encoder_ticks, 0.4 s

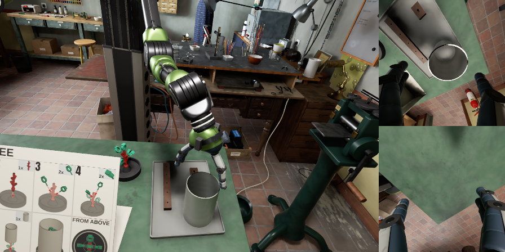R joints 0 65 13 13 -115 20, 700 -197 203, 1 0 -100, 95 -31 1, 126, tips 0 -75 146, 12 74 147, -12 74 147. L joints 33 40 59 -23 -65 -139, 636 624 195, 5 0 -100, 35 94 2, 126, tips 0 74 145, 12 -73 147, -12 -73 146. Torso joints 783. Base. Camera 1060 661 631, -82 -16 -56, -25 97 9
2047,2787,2191,2192,740,2270,126,0,-75,146,12,74,147,-12,74,147,2425,2508,2714,1782,1312,463,126,0,74,145,12,-73,147,-12,-73,146,783,0,0,2048

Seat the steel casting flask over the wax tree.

2047,2789,2187,2192,742,2270,126,0,-75,146,12,74,147,-12,74,147,2436,2551,2614,1797,1367,410,126,0,74,145,12,-74,146,-12,-72,146,783,0,0,2048
